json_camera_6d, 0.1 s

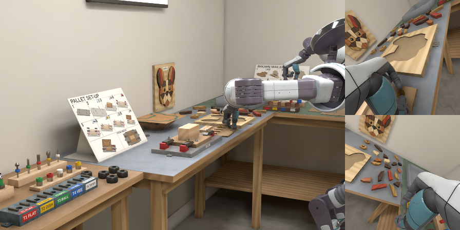R 742 -211 2938, 1 98 18, -75 -11 65, 14, tips 22 34 153, 23 82 155, 8 55 93. L 320 77 2586, -1 97 22, 32 22 -92, 9, tips 24 -37 133, 26 -79 135, 9 -54 93. Base. Camera 555, -1 -98 -18
{"right": {"position": [0.742, -0.211, 2.938], "rotation": [-0.664, 0.139, -0.735, -0.748, -0.110, 0.655], "gripper": 0.014, "thumb": [0.022, 0.034, 0.153], "index": [0.023, 0.082, 0.155], "middle": [0.008, 0.055, 0.093]}, "left": {"position": [0.320, 0.077, 2.586], "rotation": [0.947, -0.059, 0.315, 0.321, 0.217, -0.922], "gripper": 0.009, "thumb": [0.024, -0.037, 0.133], "index": [0.026, -0.079, 0.135], "middle": [0.009, -0.054, 0.093]}, "base": [0.000, 0.000, 0.000]}

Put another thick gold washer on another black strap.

{"right": {"position": [0.741, -0.211, 2.938], "rotation": [-0.664, 0.140, -0.735, -0.748, -0.110, 0.655], "gripper": 0.014, "thumb": [0.022, 0.034, 0.153], "index": [0.023, 0.082, 0.154], "middle": [0.008, 0.055, 0.092]}, "left": {"position": [0.320, 0.079, 2.586], "rotation": [0.947, -0.059, 0.315, 0.321, 0.216, -0.922], "gripper": 0.004, "thumb": [0.024, -0.041, 0.133], "index": [0.027, -0.074, 0.135], "middle": [0.009, -0.054, 0.092]}, "base": [0.000, 0.000, 0.000]}
